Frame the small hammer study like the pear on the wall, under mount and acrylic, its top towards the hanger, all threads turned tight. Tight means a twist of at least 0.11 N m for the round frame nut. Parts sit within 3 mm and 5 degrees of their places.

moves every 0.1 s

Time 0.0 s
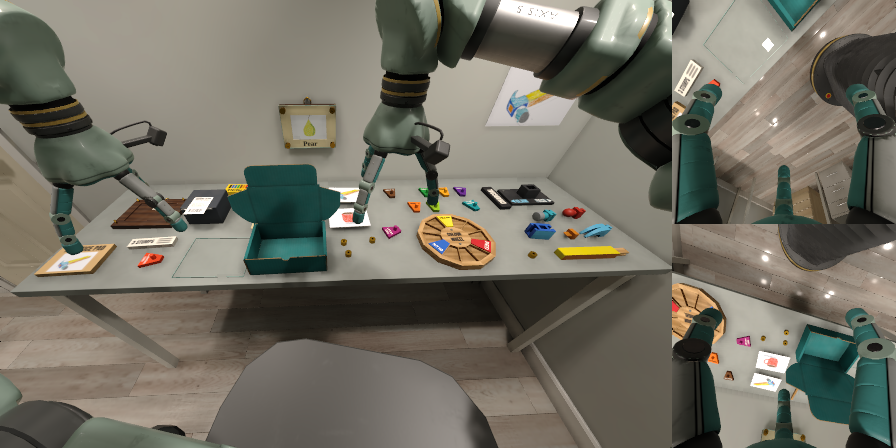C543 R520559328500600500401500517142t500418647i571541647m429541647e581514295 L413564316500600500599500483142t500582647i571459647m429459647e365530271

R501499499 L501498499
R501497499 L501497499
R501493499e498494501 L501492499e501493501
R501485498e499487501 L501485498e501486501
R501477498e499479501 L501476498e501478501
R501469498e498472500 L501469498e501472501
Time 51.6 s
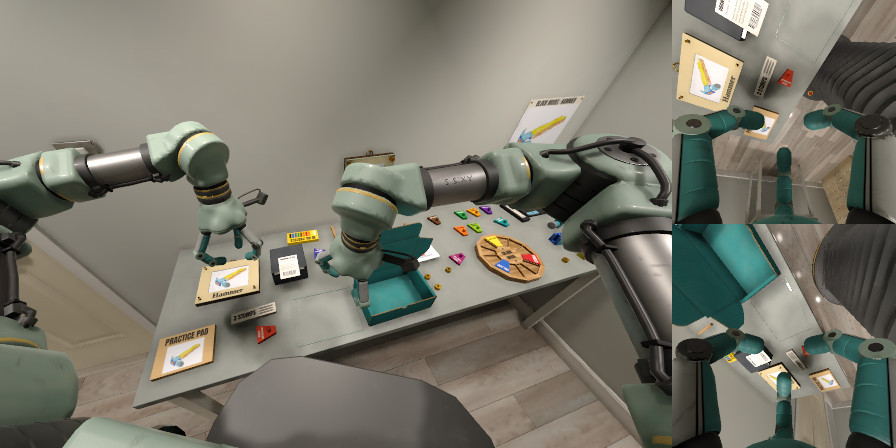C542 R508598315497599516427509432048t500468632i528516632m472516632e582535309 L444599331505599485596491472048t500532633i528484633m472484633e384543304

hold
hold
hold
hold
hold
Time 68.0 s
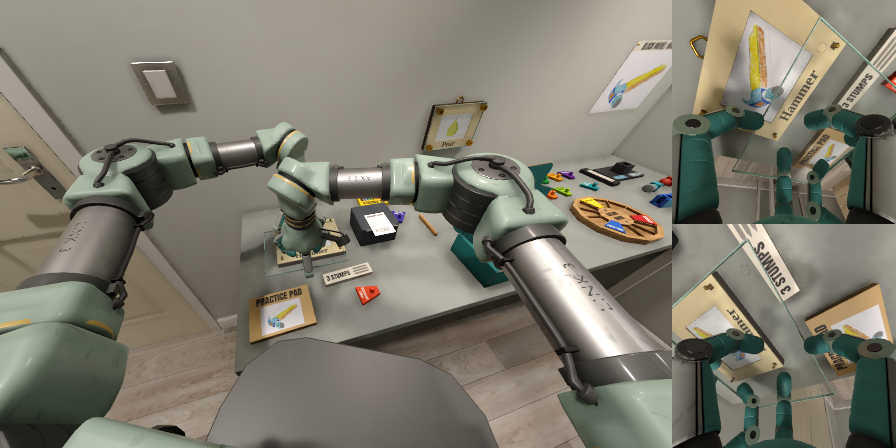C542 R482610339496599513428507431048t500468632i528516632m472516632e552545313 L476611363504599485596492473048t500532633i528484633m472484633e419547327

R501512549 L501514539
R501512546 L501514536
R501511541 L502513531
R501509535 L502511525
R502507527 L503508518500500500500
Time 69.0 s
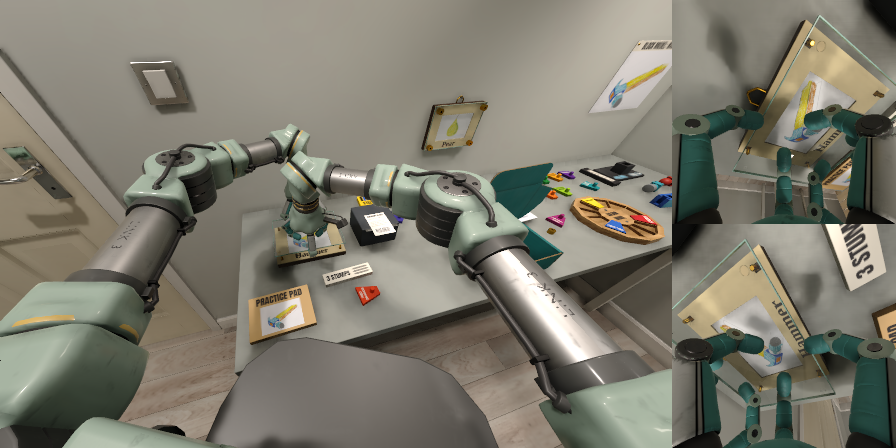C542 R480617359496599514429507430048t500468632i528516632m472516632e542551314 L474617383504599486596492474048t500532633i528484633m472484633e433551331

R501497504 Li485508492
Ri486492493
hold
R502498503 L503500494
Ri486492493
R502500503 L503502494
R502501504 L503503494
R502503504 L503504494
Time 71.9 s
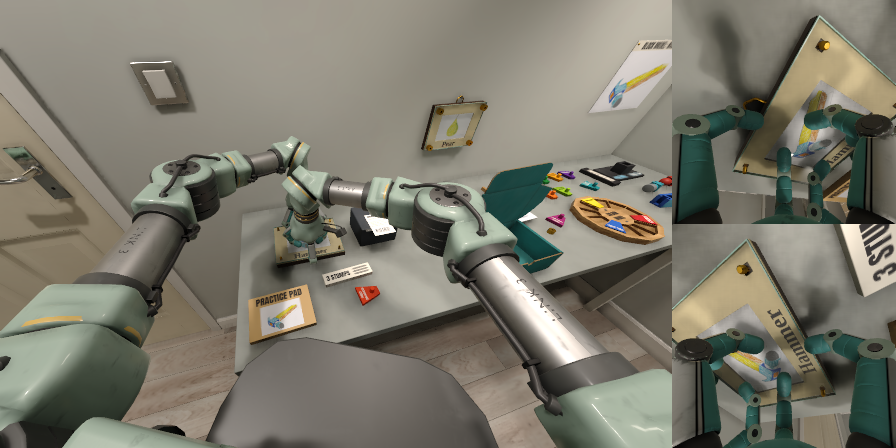C542 R479625359496599514429507430048t500468632i528516633m472516632e541556314 L473625382504599486596493474048t500532633i528484633m472484633e433555331

R494496499 L495498490i484508491
R493496499 L495499489
R493496498 L494499489
R493497499i486492493 L495499490
R495497500 L496499490
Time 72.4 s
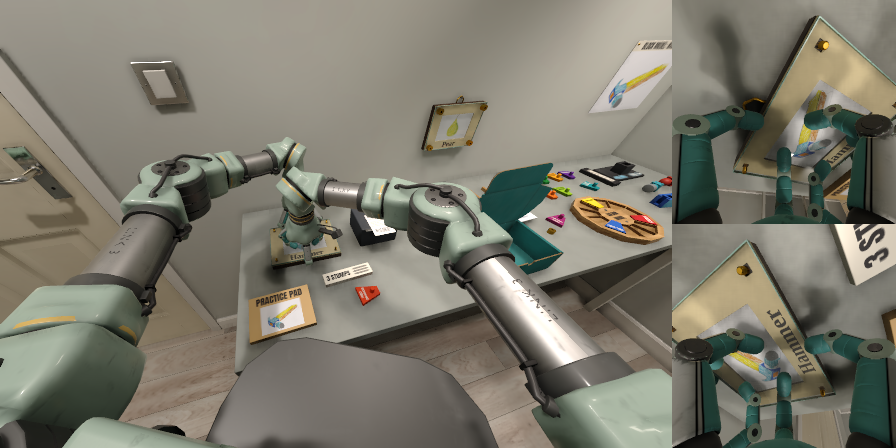C542 R477624358496599514429507430048t500468632i528517633m472516632e539556313 L471625381504599486596493474048t500532633i528484632m472484633e429555331

R496497501
hold
L501499493i485509492
hold
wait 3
R502497501 L502498496
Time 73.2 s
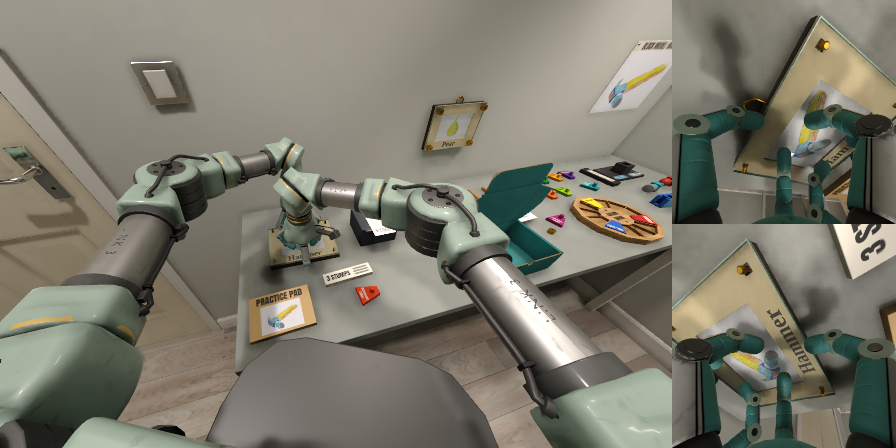C542 R475624357496599514429507430048t500468632i528516633m472516632e538556313 L469625380504599486596493474048t500532633i528484632m472484633e428555331

R503497498 L501498499
R503495496 L501496501i485508493
R503491496 L501492501
R503483496 L501485501
R503476497i490494494 L501477500i490505495
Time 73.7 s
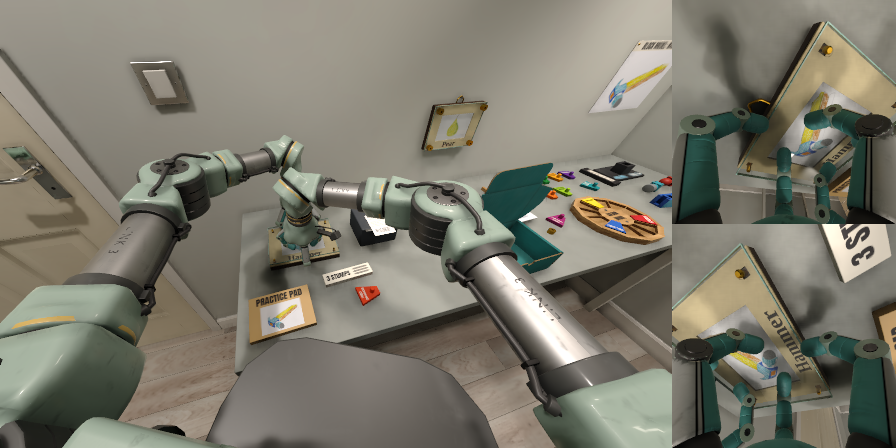C542 R476623356496599515429507430045t500468632i523514631m472516632e540554313 L469624382504599485596492474044t500532633i522487631m472484633e429554331

R503474498i492495495 L501475499i492504496
R502476498i494496496 L501476499i494504496
R502483499i496497498 L501483498i495503497
Ri498498499 Li497502498
R501494500i499499500 Li498501499
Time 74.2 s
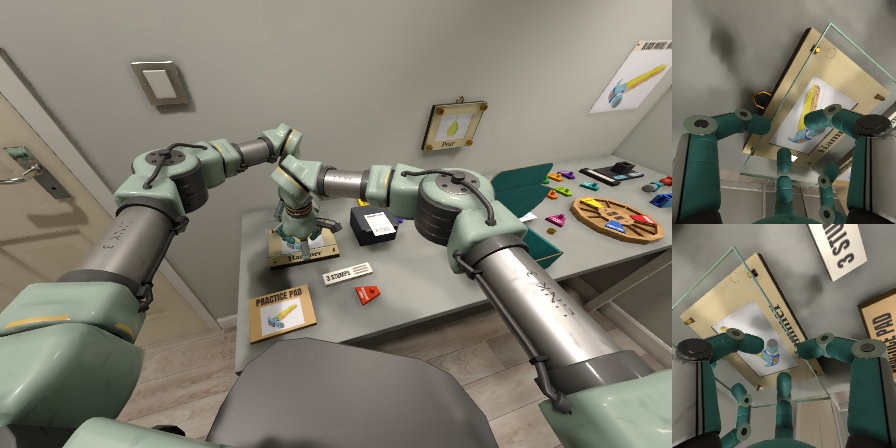C542 R478617355496599515428508431043t500468632i521512629m472516632e543550313 L471617382504599485596492473043t500532633i521488630m472484633e431551331

Ri500499500 Li499500499
Ri501500501 Li501500500
Ri502501501 L501497498i502499500
Ri503502502 Li504498501
Ri505503502 Li505497502
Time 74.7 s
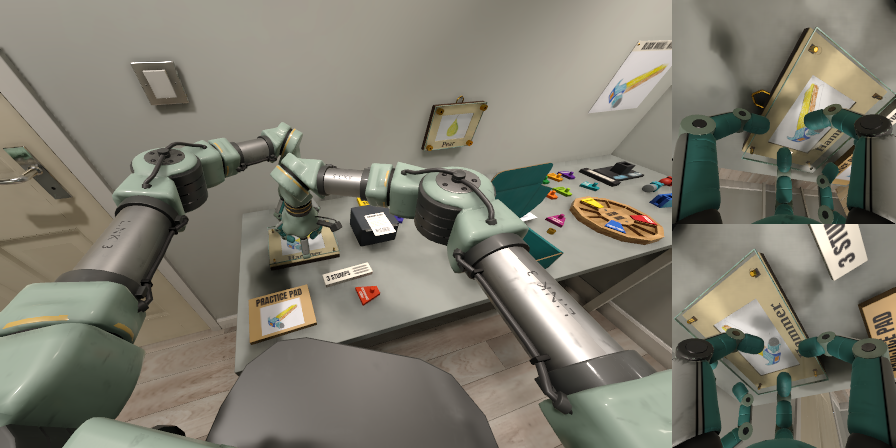C542 R478616355496599515428508431044t500468632i523513631m472516632e543550313 L471617382504599485596492473044t500532633i523487630m472484633e431550331

R501500498t500499502i506504504m498501503 L501499499t500501501i507496505m498499503
R502502497 L501501499m498499502
R502506496t500499501 L500504499
R502509495500499500500 L500507500
R502511495 L500509500500499500500
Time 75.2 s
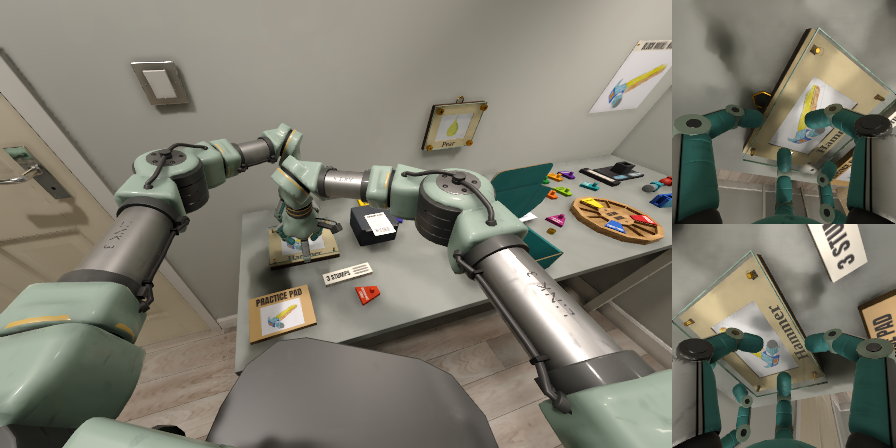C542 R479617354496599515428508431051t500467634i529517635m470517635e543551313 L471618382504599485596492473051t500533634i529483635m471483635e432551331

R501510495t500499500 L500508500
R501507496 L500506499
R501504497t500499501
hold
Rt500500501
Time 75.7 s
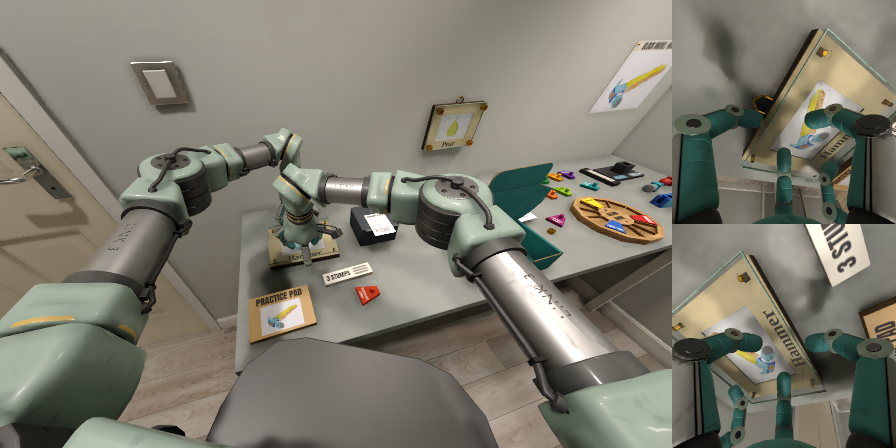C542 R477620354496599515429508430052t500466634i529517635m470517635e542552314 L469620383504599485596492475051t500533634i529483635m471483635e430552331

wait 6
R501500499t500502499i499500500m501499500 L501500497t500499500i499501500m501500500
R500501500t500504498i496498498m505497498 L501501496t500496499i496502499m504502499
R500503502t500502498i499499498m502499498 L501503495t500499499i498501498m502501498
R499504503501501499500t500502500i497498499m503498499 L501504494t500498499i498501499m503502499
R499504503t500504499i494497498m506497498 L501504494t500497499i495503498m505503498
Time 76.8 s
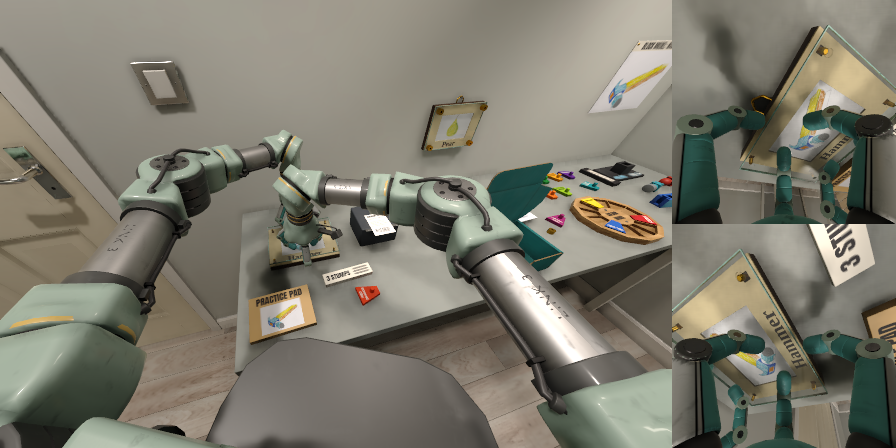C542 R478622354496599515429508430046t500469633i527515633m473515633e543553313 L471622382504599485596492474046t500531633i527484634m473485633e431553331

R499503503t500499500i501501499m499501499 L502503494t500501500i501500499m499499499
R500501503 L502501494
R500500503500500500500t500497500i504502500 L502500494
R500499502m498501500
R500499501 L501499495
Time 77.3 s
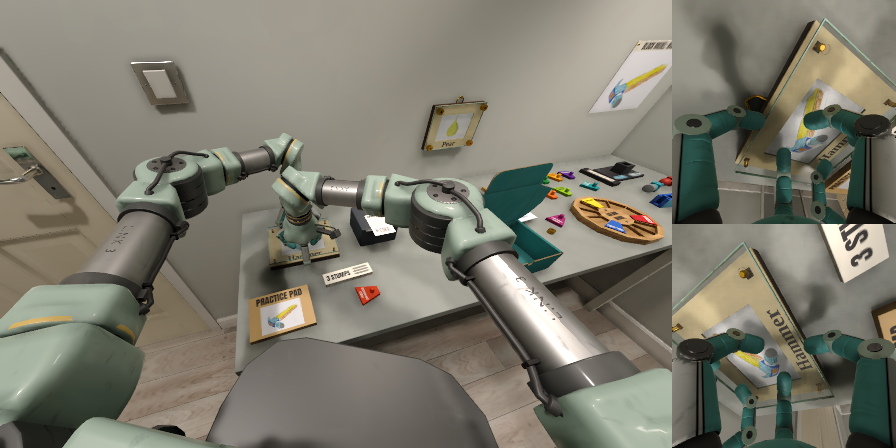C542 R478623356497599516428509431047t500468633i527516632m472516632e541554312 L472623380504599485596492474047t500532633i527485633m473484632e430554331

hold
hold
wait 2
R501498500 Li499500500
hold
L501498497
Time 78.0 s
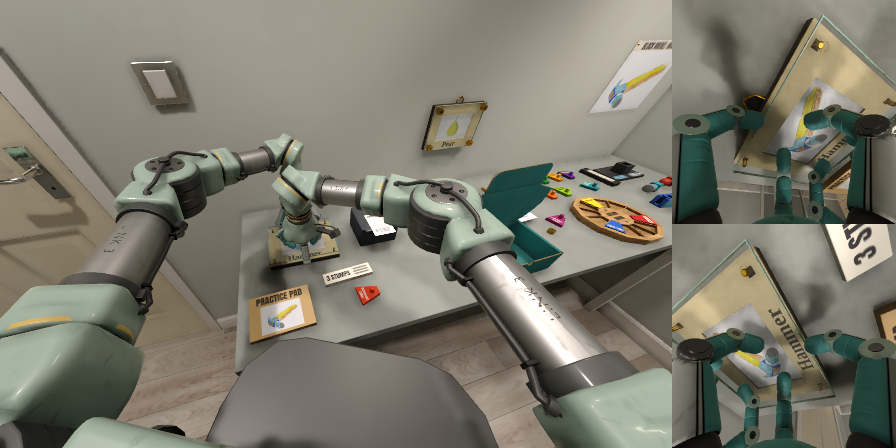C542 R478623356497599515428509431048t500468633i528516632m472516632e541554312 L472623380504599485596492474048t500532633i528484633m472484632e430554330

R500498500i499499501
hold
R500498500 L500498498
R500499501i498499500 L500498499i498500499
R500499501 L500498500500501501500
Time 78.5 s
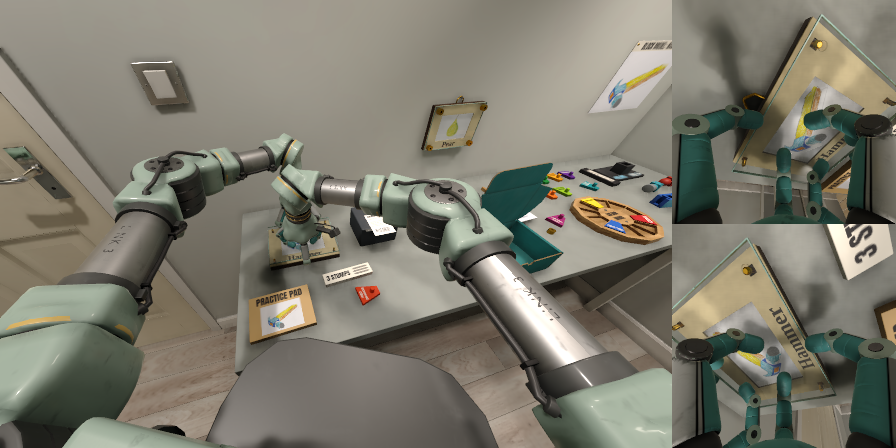C542 R478622356497599515428509431049t500468633i529517633m472516632e540554312 L472623379504599485596492474049t500532633i529484633m472484632e429554331

Ri497499499 L500499500
Ri499500499
Li501500500
Ri501500500
L500498498
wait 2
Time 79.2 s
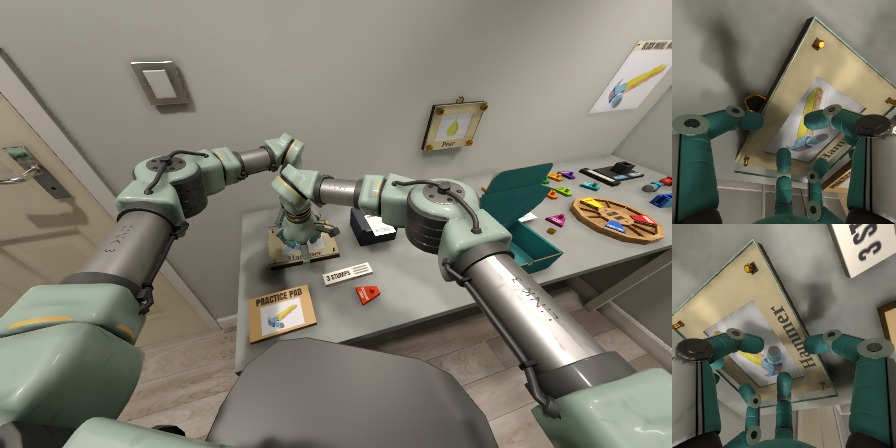C542 R477623357497599516428509431048t500468633i528516633m472516632e540554312 L471623380503599485596493473048t500532633i528484632m472484632e430554331

R502498496502500501500 L500498500499500499500
R503498494504500501500 L500497502497500499500
R503499494506500502500 L500498502494500498500
R502500494507500502500 L500499502493500498500
R502502496506500502500 L500501500494500498500
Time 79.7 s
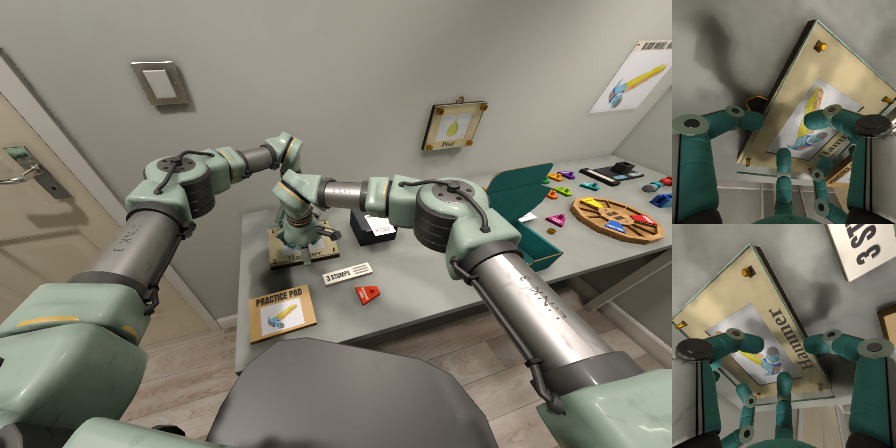C542 R478623356495598521428511431048t500468633i528516633m472516632e543554313 L471623381505598479596489474048t500532633i528484632m472484632e434554331

R501503497 L500502499
L501502497
R500501499 L501500496499500500500
L501499495
R501499501
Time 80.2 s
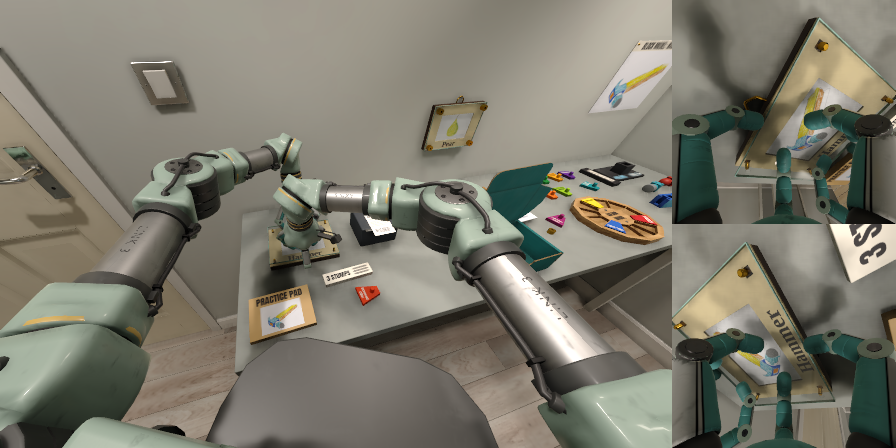C542 R478624356494597523428512432048t500468633i528516633m472516632e545555313 L471623380506597477596488474048t500532633i528484632m472484632e436555332

L501499496
R500498501
L501499497
R500498500
L501498497
hold
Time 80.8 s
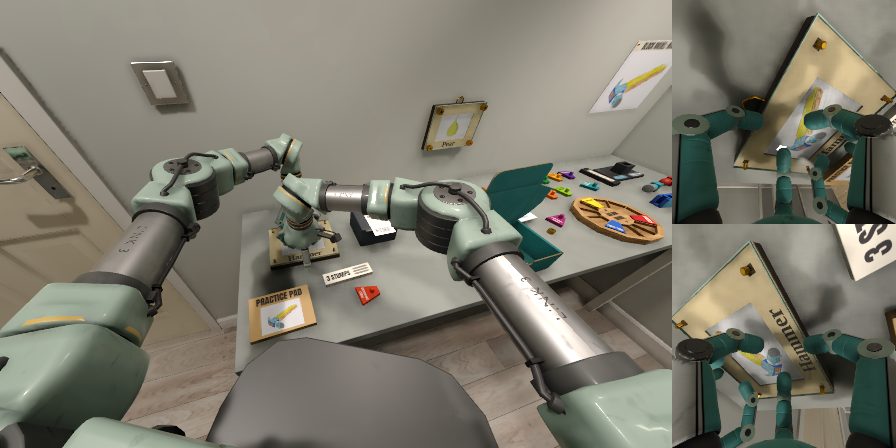C542 R478624357494597523428512432048t500468633i528516633m472516632e544555313 L471624380506597477596488474048t500532633i528484632m472484632e435555331

hold
hold
R501491499 L500493498
R502483498 L500487497
R507472496500497499500 L502478496500498500500
R516467493499492498500 L504473495500495501500
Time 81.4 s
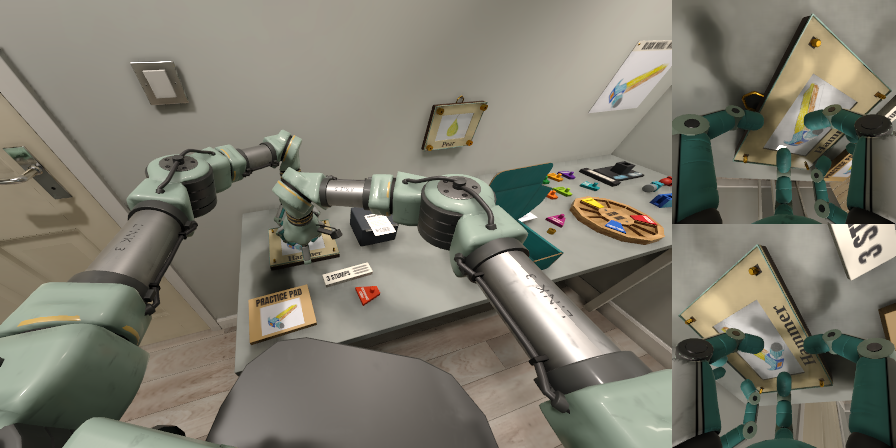C542 R476619357494597523429513430048t500468633i528516633m472516632e543552314 L469620380506597477596488475048t500532633i528484632m472484632e433553331

R529467488498486496500 L509473491501489503500
R543471483497480495500 L513477488501483505500
R555478477497476494500 L518481484501476506500
R563483474497474494500 L521484481501471507500
R569488472498474494500 L523486479501467507500e495500499
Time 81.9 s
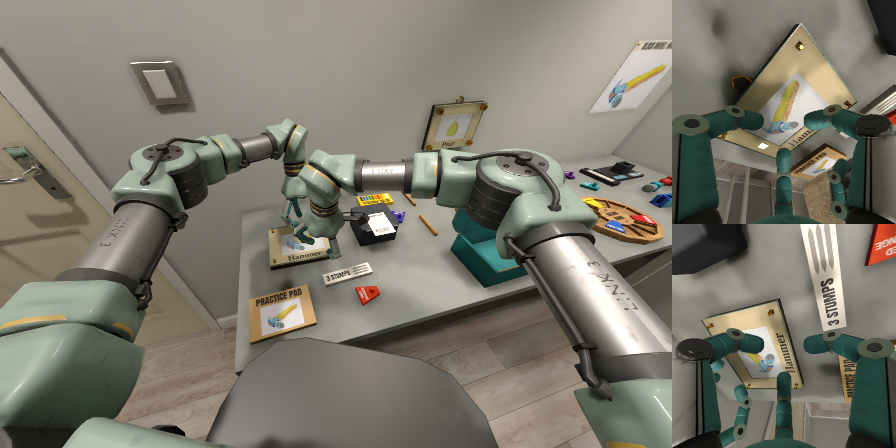C542 R493611351495598520447514416048t500468633i528516633m472516632e560543313 L476613376505598479600494496048t500532633i528484632m472484632e432549331

R571492471498475494500 L524487478501466508500
R573494470498475495500 L524489478501465508500
R573495470498475495500 L524490478501465508500
R574494470498475495500 L524491478501464507500
R574495470498475495500 L525492478501464507500
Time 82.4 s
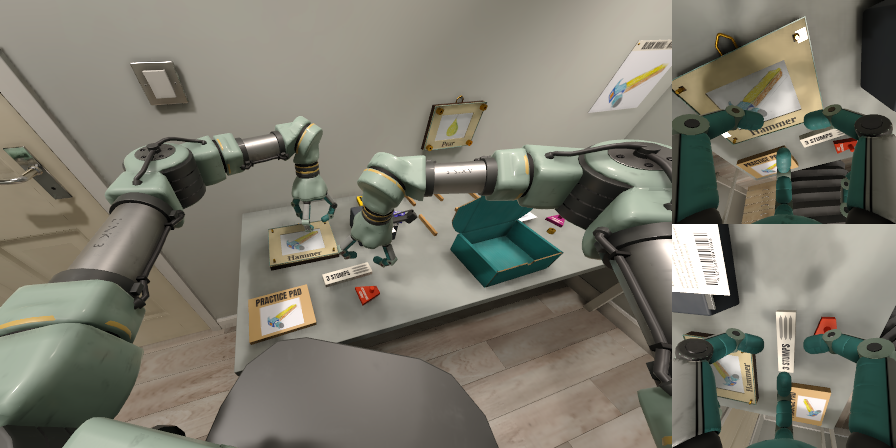C543 R518609341496599516479515403048t500468633i528516633m472516632e586538308 L483610369504598483592503539048t500532633i528484632m472484632e429549331

R573495470498476495500 L525493478502464506500
R573495470498476496500 L525493478502464506500
R573495470498476496500 L525494478502464506500
R573495470498475496500 L525494478501464506500
R573495470498475496500 L525494478501464505500
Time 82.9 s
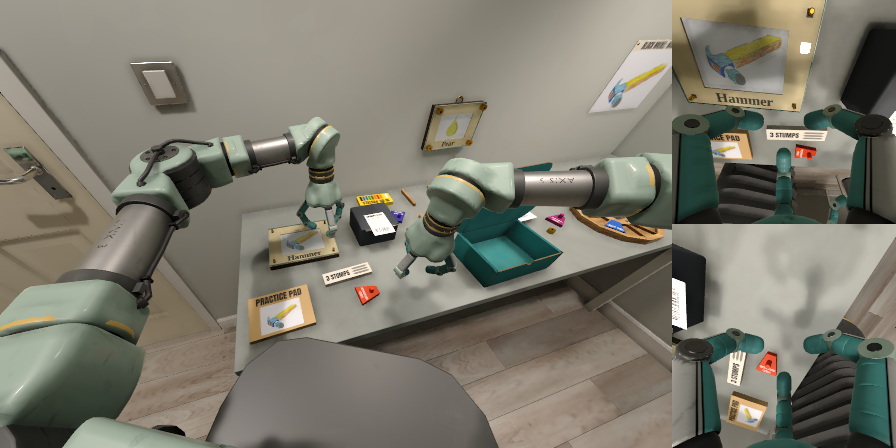C542 R546607330497599513510513401048t500468633i528516633m472516632e610534292 L493607361503599487565508576048t500532633i528484632m472484632e432549331

R572495471498475496500 L524494478501463505500
R572495470498475496500 L524493478501463505500
R571495471498475496500 L524494478501463505500e515509502
R572495470498475496500 L524494478502464504500
R572495470498475497500 L524494478502464504500
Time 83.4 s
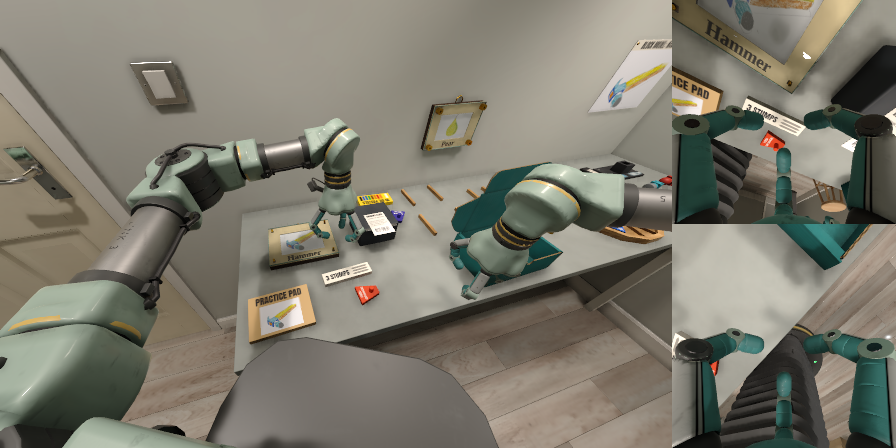C542 R575606320498599510545510411048t500468633i528516633m472516632e629533272 L502606354502599490517510598048t500532633i528484632m472484632e435552332

R572495470498475497500 L523494478502464504500
R571495471498475497500 L524493478502464504500
R571495471498475497500 L523494479502463503500
R571495471498475497500e520509442 L524494479502464503500
R571495471498475497500e517514445 L523494479502463502500
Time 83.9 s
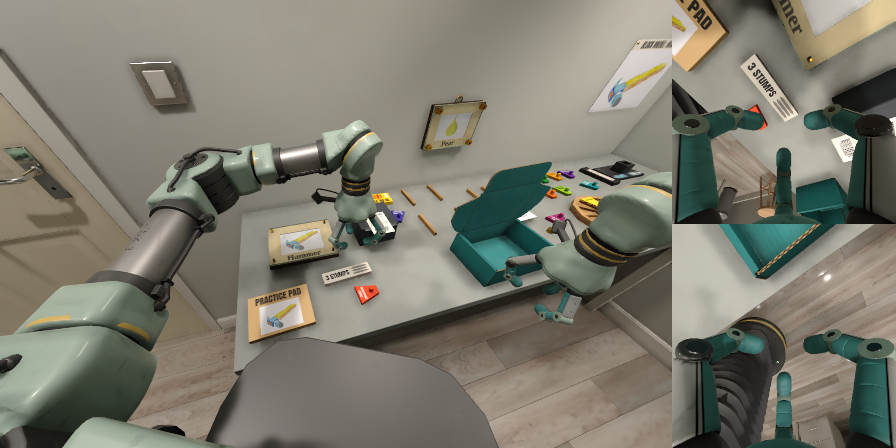C542 R600603310498600507568507427048t500468633i528516633m472516632e640535247 L511602348501600493477507597048t500532633i528484632m472484632e442552335

R571495470498474497500e514518447 L523494478502464502500
R571495471498474497500e511522452 L523494478502463502500
R572495470497474497500e508524458 L523494478502464502500
R571495471497475498500 L523494479502464502500
R571494471497475498500 L522494480502465502500
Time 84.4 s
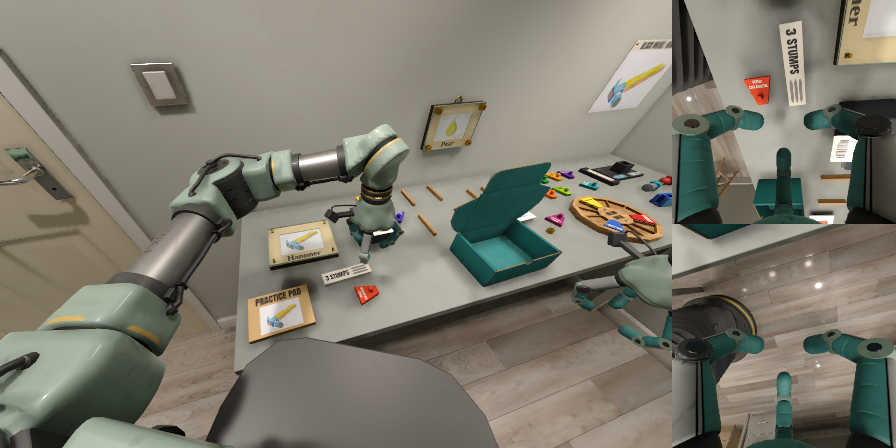C543 R624602299499600504589503455048t500468633i528516633m472516632e639544229 L516601340501600497432503573048t500532633i528484632m472484632e445556335

R568495471498476498500 L520494482502468501500
R564495473498477498500 L518495483502471501500
R555496476498480499500 L515496485502476500500
R547496480498482499500 L513496487501480500500
R536496484498486499500 L509497490501484500500e513498499
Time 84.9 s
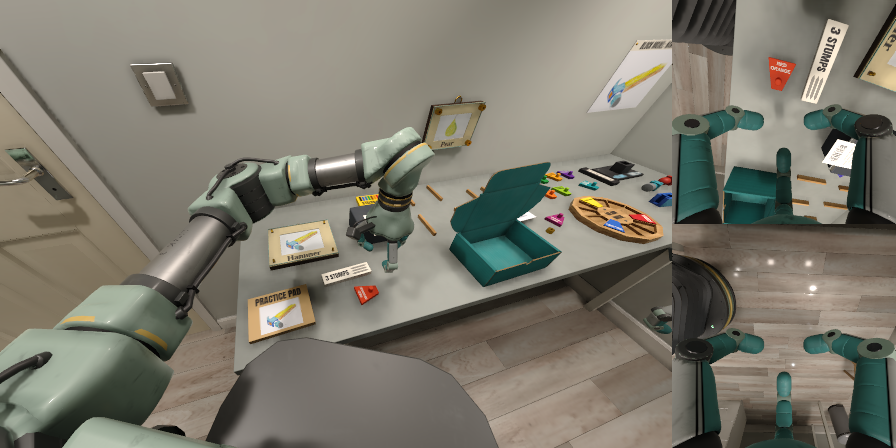C542 R647601290499600501598501480048t500468633i528516633m472516632e639550220 L522600335500600499411500546048t500532633i528484632m472484632e453557335

R527496488499489499500e500501498 L507497493501488500500e510498499
R517497492
L502497497500496500500
hold
hold
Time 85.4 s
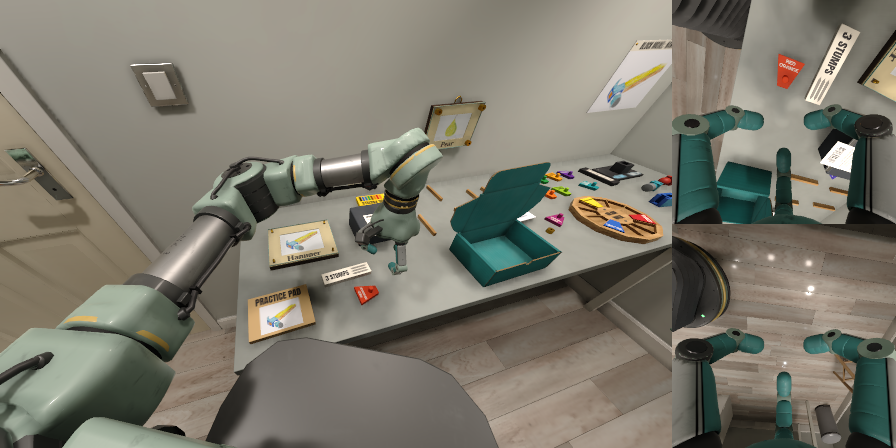C542 R653601288500600500599500487048t500468633i528516633m472516632e639550218 L524600333500600500407500538048t500532633i528484632m472484632e455557334

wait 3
R498498499 L498499499
R497497499 L497499500
hold
hold
R498498499
hold
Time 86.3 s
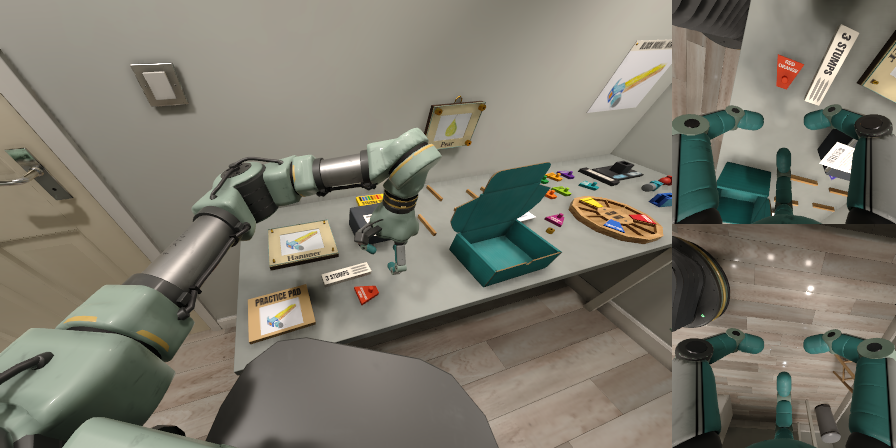C543 R652601288500600500599500487048t500468633i528516633m472516632e639550218 L523600333500600500407500538048t500532633i528484632m472484632e455557334

hold
B500499500
B501495499
B503488499
L500499499 B506479498
B508471497
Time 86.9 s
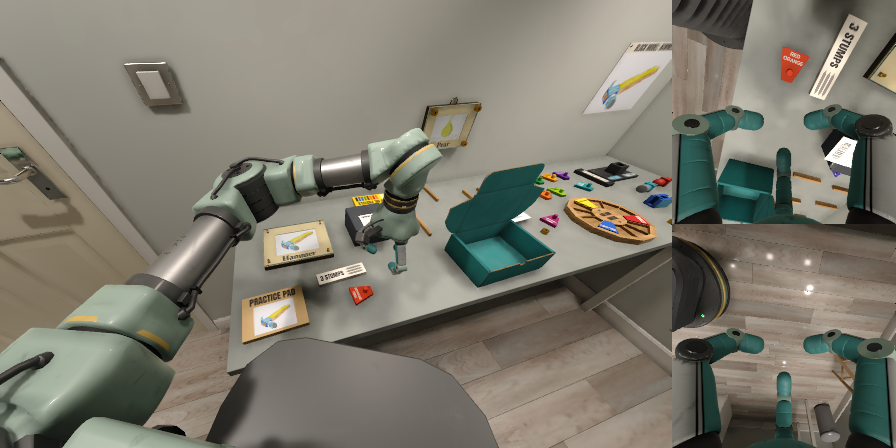C542 R658601287500600500599500488048t500468633i528516633m472516632e646551218 L529601332500600500407500537048t500532633i528484632m472484632e462558333

B509464496
B510457495
B512451495
B513446494
B514442493
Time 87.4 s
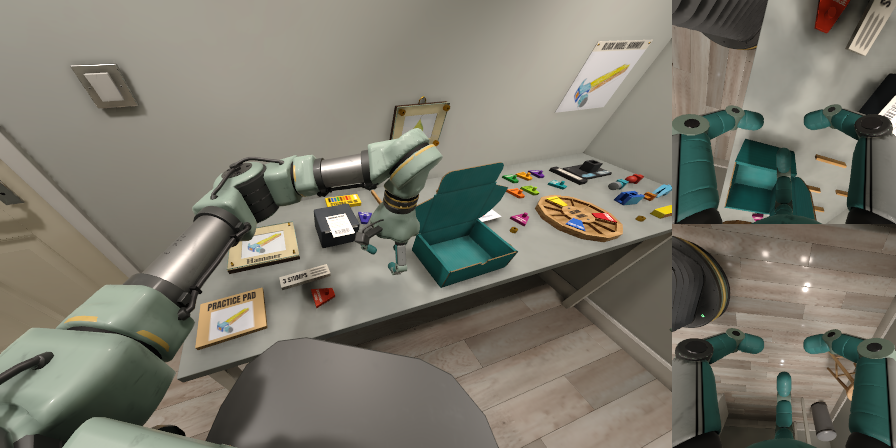C542 R658601288500600500599500487048t500468633i528516633m472516632e644550219 L529600334500600500407500538048t500532633i528484632m472484632e461557335

B515438493
B517435493
B517433493
B517432492
B516432492
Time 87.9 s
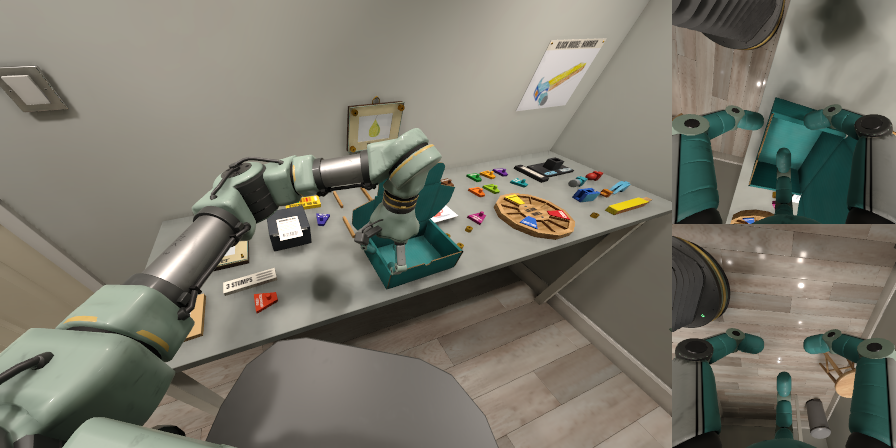C543 R661603288500600500599500488048t500468633i528516633m472516632e645552219 L532602333500600500407500537048t500532633i528484632m472484632e460558333

B516432492
B516434493
B516437493
B515441494
B514446494
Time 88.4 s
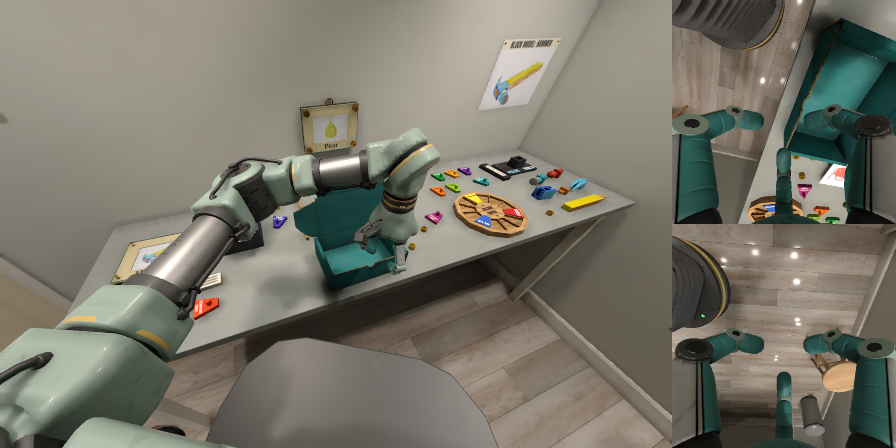C542 R662602287500600500599500488048t500468633i528516633m472516632e647551217 L533601331500600500407500537048t500532633i528484632m472484632e461557331

B512451495
B510457495
B509464496
B508471497
B506478497
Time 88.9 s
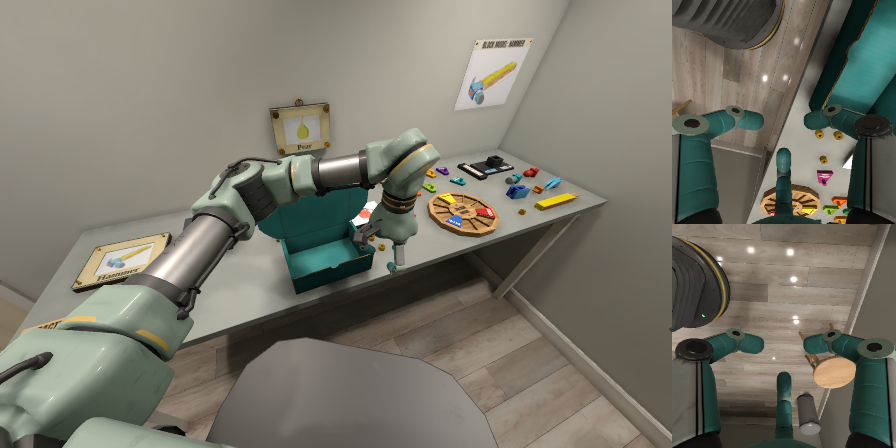C542 R657601288500600501599500488048t500468633i528516633m472516632e643550219 L527600333500600500407500537048t500532633i528484632m472484632e457556333

B503486498
hold
hold
hold
hold
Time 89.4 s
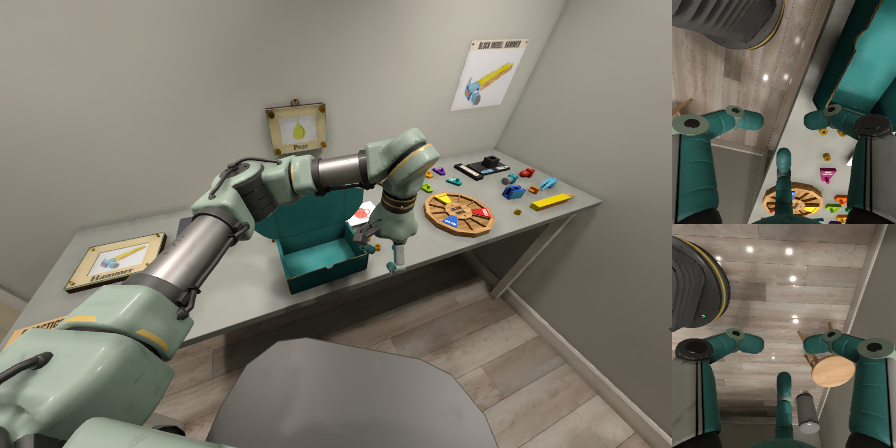C542 R658599284500600501599500486048t500468633i528516633m472516632e644549215 L529598332500600500408500539048t500532633i528484632m472484632e461555334

hold
hold
hold
hold
hold
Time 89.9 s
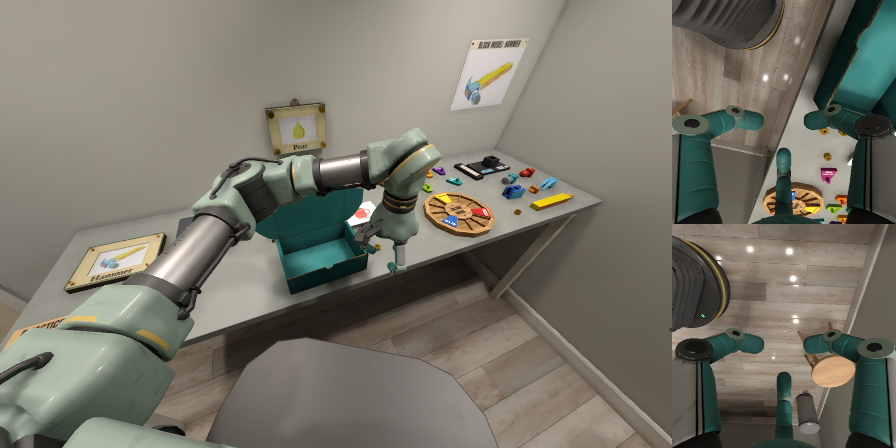C542 R658600284500600500599500486048t500468633i528516633m472516632e643549215 L530599332500600500408500539048t500532633i528484632m472484632e461555334

hold
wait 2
Lt500502502i501499502m498499502
Lt500512509i511494510m489494510
Lt500530515i526485515m473485515
Lt500542512i535480513m465480513
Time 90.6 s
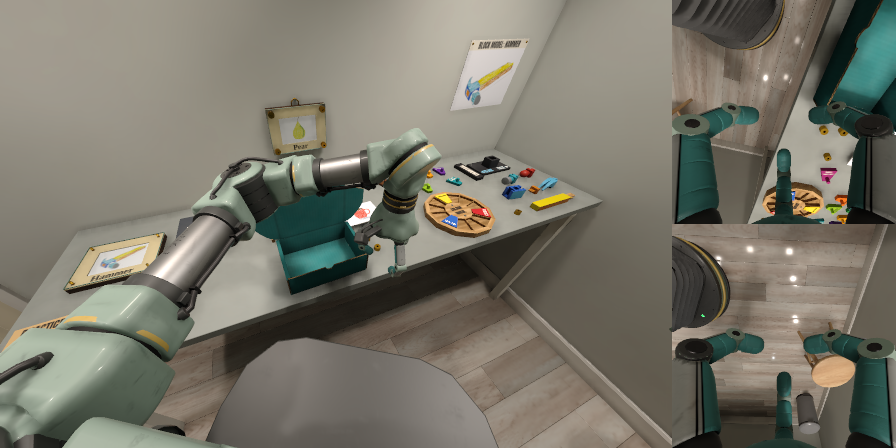C542 R658600284500600500599500486048t500468633i528516633m472516632e644549215 L530599332500600500408500539072t500544642i538478642m462478642e461555334

Li532482505m468482505
Lt500522499i520488499m480488499
Lt500511498i509495498
Lt500506499
hold
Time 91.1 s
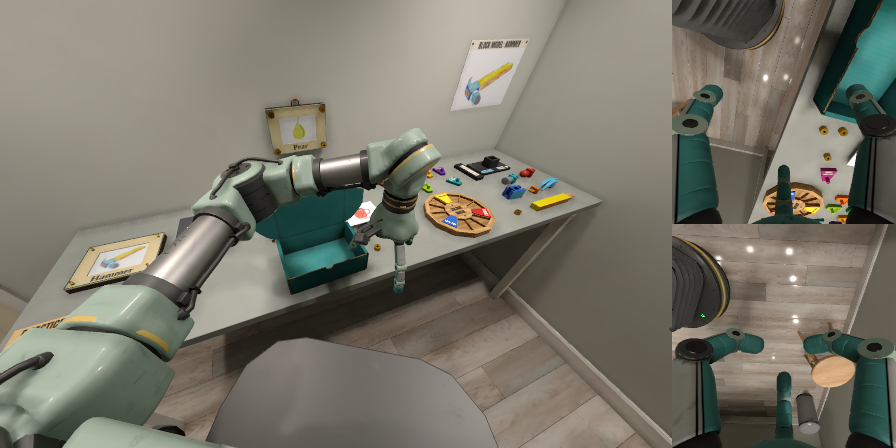C542 R658600284500600500599500486048t500468633i528516633m472516632e644549215 L530599332500600500408500539142t500582647i570459646m430459646e461555334

Lm499500500
Rt500495505i505503505m495503505
Rt500479513i519511513m481511513
Rt500467515i529517515m471517515
Rt500458509i534520510m466519510
Rt500470502
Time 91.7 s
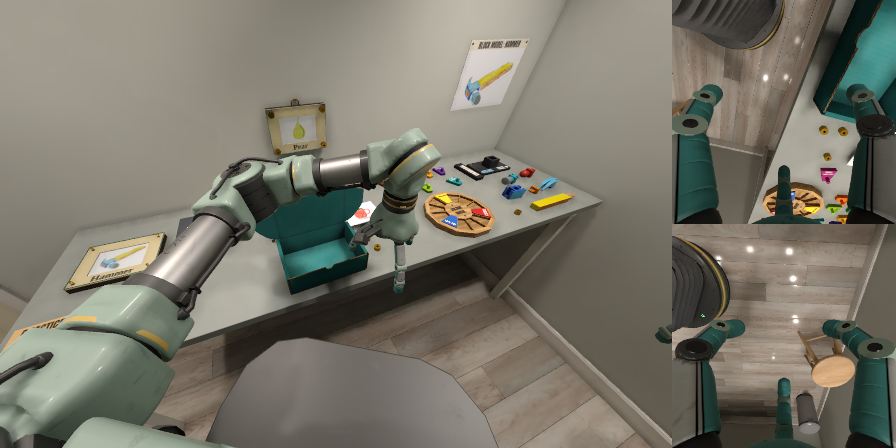C542 R658600284500600500599500486111t500436649i555531648m445532648e644549215 L530599332500600500408500539142t500582647i570459646m429459646e461555334

Rt500482498i516510499m484509499
hold
Ri504502499
Rt500505500i498498499m503498499 Lt500495500i496502500m504502500
Rt500516500i490494500m510494500 L500499501t500488500i489506500m511506500
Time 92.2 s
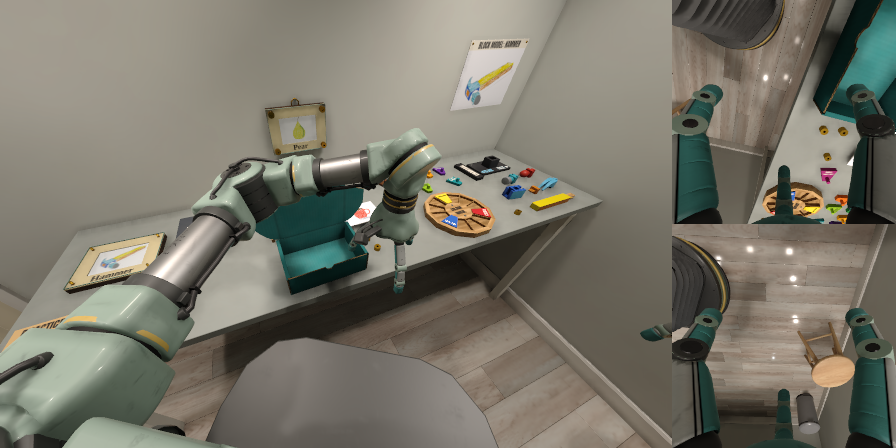C542 R658600284500600500599500486142t500419647i570540647m430540647e644549215 L530599332500600500408500539142t500581647i570460646m430460646e461555334

Rt500514500m510494500 L502499504t500488500i489506500m511506500
Rt500510499i491495499m510495499 L505499508t500490500i490506500m510506500
Rt500504499i491495499m510495499 L507499511t500493500i490506500m510506500
Rt500503500i491495500m510495500 L508500514t500494500i490506500m510506500
Rt500504500i490494500m511494500 L509500514t500495500i490506500m510506500
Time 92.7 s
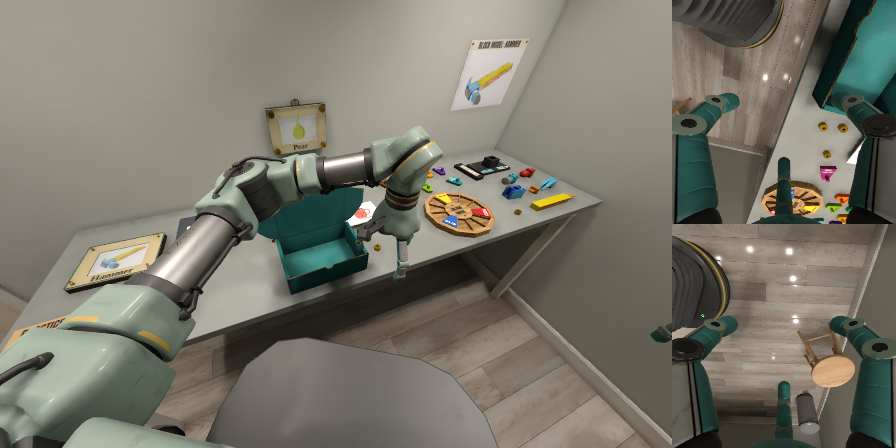C542 R658600284500600500599500486113t500435646i556532647m445532646e644549215 L532599335500600500408500539113t500566647i555468647m445468647e463555334

Rt500506500i489494500m511493500 L509500515t500494500i490506500m510506500
Rt500508500i490494500m510494500 L509500515t500493500i490506500m510506500
Rt500508500i490494500m511494500 L509500516t500492500i490506500m510506500
Rt500508500i490494500m511494500 L509500515t500491500i490506500m510506500
Rt500508500i490494500m510494500 L509500515t500491500i490506500m510506500
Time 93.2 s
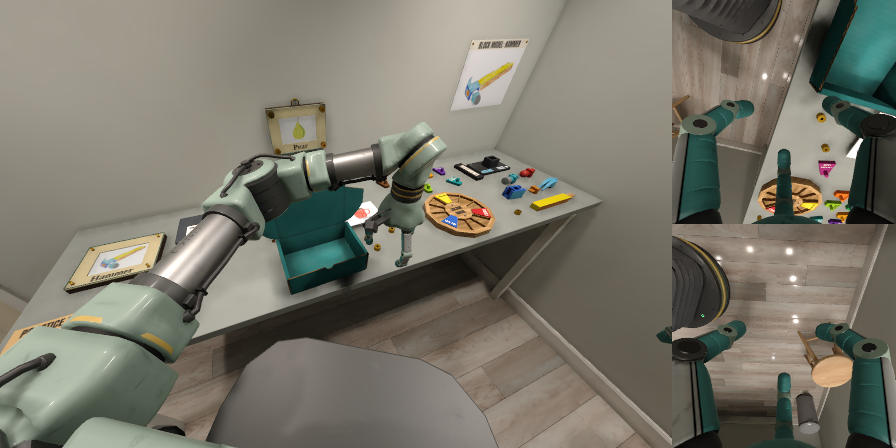C542 R658600284500600500599500486084t500444647i542524647m460523646e644549215 L536599341500600500408500539084t500556647i540477647m459477647e467553333

Rt500508500i490494500m510494500 L509500515t500491500i490506500m511506500
Rt500511500i489494500m510494500 L509500515t500491500i489506500m511506500
Rt500512500i489494500m510494500 L508500516t500488500i489506500m511506500
Rt500512500i490494500m504497500 L507501516t500488500i495503500m506503500
Rt500512500i495497500m504497500 L507501516t500487500i495503500m505503500
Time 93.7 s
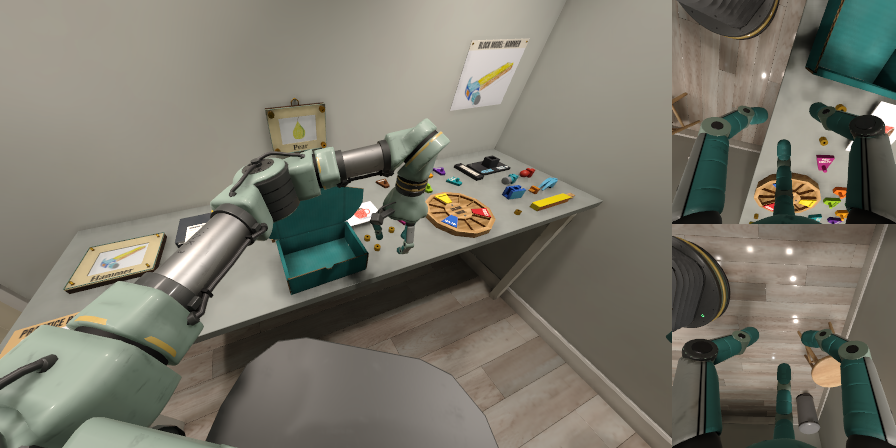C542 R658600284500600500599500486049t500461647i526515647m475514647e644549215 L540600347500600499408500539048t500539647i525486647m475486647e471552332

Rt500512500i496498500m503498500 L506502517t500487500m503502500
Rt500502499i496498498m504498499 L505502517t500496498i494503498m506503498
Rt500509497i485491494m515492494 L503503517t500489496i484509493m516509493
Rt500503500i499499500m501500500 L501503517t500496499i497502499m503502499
Rt500511497i490494496m510494496 L499504518t500488497i490506496m510506496
